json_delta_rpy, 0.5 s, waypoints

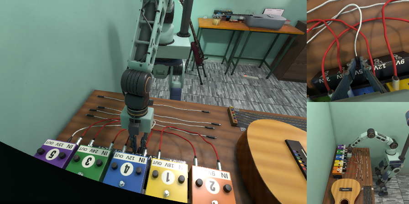R 637 -50 40, 15 -2 -99, 9 100 0, 17. Base. Camera 908 25 545, -72 -6 -69, -9 100 1

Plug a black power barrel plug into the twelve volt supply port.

{"arm": {"position": {"x": -17.0, "y": 8.7, "z": 98.7}, "rotation": {"roll": 0.0, "pitch": -0.3, "yaw": 2.2}}}
